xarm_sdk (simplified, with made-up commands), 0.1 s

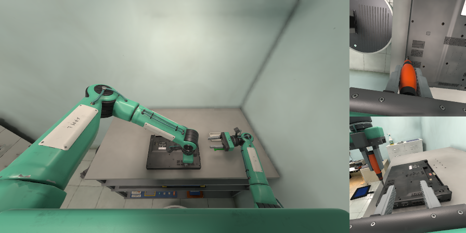R 526 -229 118, -1 99 -12, 100 1 0, 50. L 411 -66 122, 0 0 -100, 100 -6 0, 26. Base. Head 0 46. Camera 136 -2 759, 69 0 -72, 0 -100 0
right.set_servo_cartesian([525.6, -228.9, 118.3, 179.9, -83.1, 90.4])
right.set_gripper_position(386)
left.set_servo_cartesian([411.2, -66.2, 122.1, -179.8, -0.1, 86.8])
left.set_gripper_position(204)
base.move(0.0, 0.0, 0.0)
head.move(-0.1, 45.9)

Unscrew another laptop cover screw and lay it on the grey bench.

right.set_servo_cartesian([525.9, -228.7, 118.1, 180.0, -83.1, 90.2])
left.set_servo_cartesian([412.3, -66.1, 122.3, -179.7, -0.1, 57.3])
left.set_gripper_position(0)
base.move(-0.1, -0.2, 0.0)
